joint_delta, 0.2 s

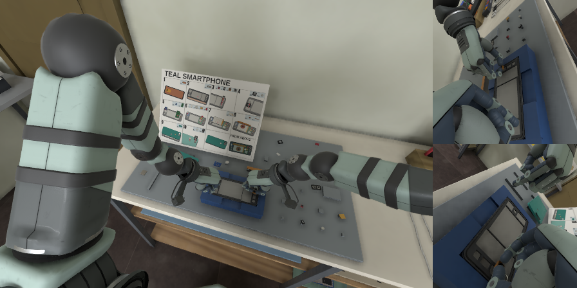R joints 103 17 55 92 20 -19 -97, 468 29 50, 0 1 -100, -3 100 1, 1, tips 15 29 90, 15 48 91, 6 37 55, -9 35 49. L joints 137 8 -13 132 -37 9 -69, 400 159 85, 0 -1 -100, -60 80 -1, 0, tips 18 -37 67, 15 -40 104, 5 -36 62, -8 -33 56. Torso joints 761. Base. Head 22 48. Camera 128 30 643, 62 25 -74, 37 -93 0

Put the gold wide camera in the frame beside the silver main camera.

R501502499502500500500499t501504498i500498499m500500500r500500501 L498499502499501501502501t500500500i500500501m500500500r500500500 B500500500
